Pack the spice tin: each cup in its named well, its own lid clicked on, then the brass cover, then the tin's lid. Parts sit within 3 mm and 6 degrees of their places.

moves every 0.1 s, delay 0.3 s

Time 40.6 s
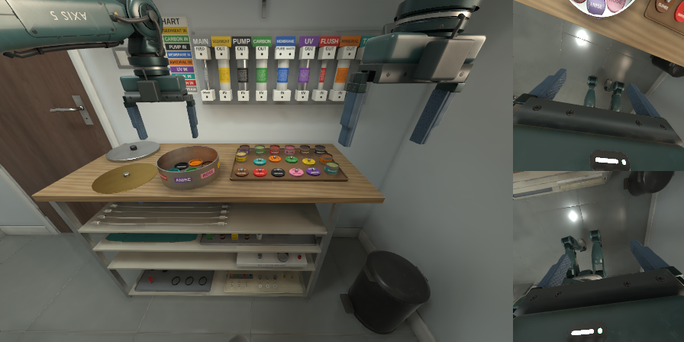C531 R549526314500600500600500508110e605491268 L449536351500600500600500508110e417496284 E495531

hold
R500497500 L500497500
R500491500e500491500 L500491500e500491500
R500482500e500482500 L500482500e500482500
R500476500e499477500 L500476500e500478500
R500475500e499478500 L500475500e501478500
R500477500e500479500 L500477500e501479500
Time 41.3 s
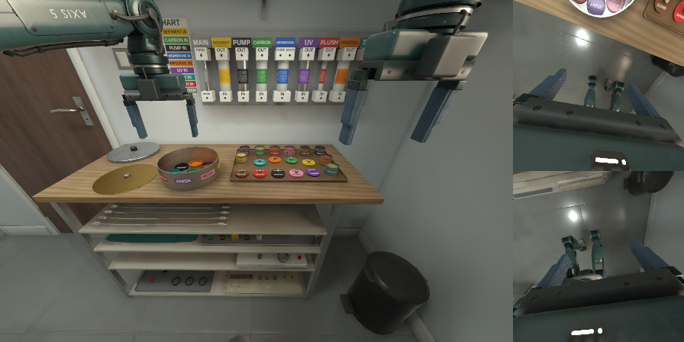C531 R549525314500600500600500508110e605492268 L449536351500600500600500508110e417497284 E495531

R500480500e500480500 L500479500e500479500
R500483500e501480500 L500483500e499480500
R500490500e502484500 L500490500e497484500
hold
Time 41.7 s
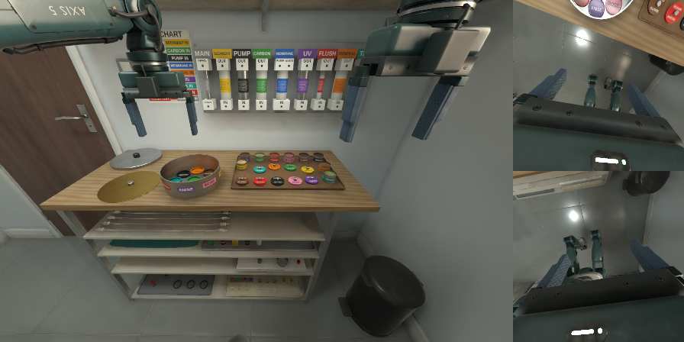C531 R549524314500600500600500508110e605492268 L449534351500600500600500508110e417497285 E495531

hold
hold
hold
hold
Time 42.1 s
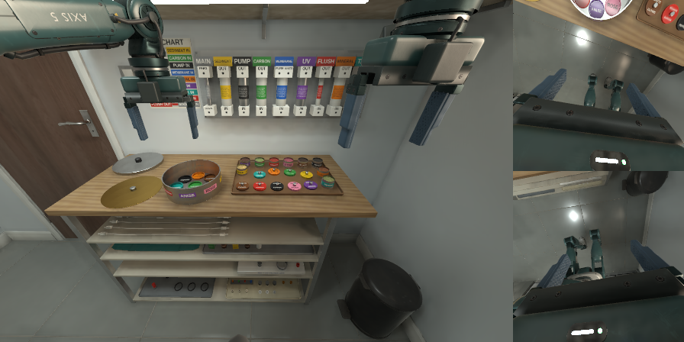C531 R549526314500600500600500508110e605491268 L449537351500600500600500508110e416496285 E495531

B503500503
B511500510
B523501521
B536501532
B547502541
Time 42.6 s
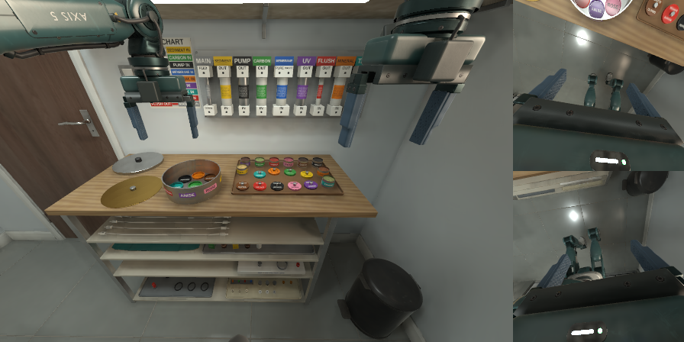C531 R549526314500600500600500508110e605491268 L449536351500600500600500508110e416496285 E495531

B555503548
B560504554
B564504558
B564504558
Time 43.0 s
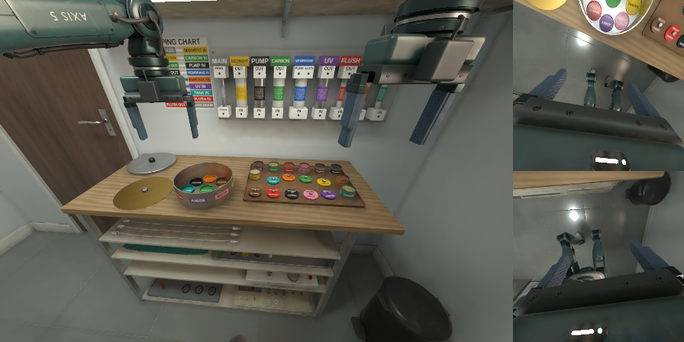C531 R549526314500600500600500508110e605491268 L449536351500600501600500508110e416496285 E495531

B562504556
B559503553
B552503546
B543502539
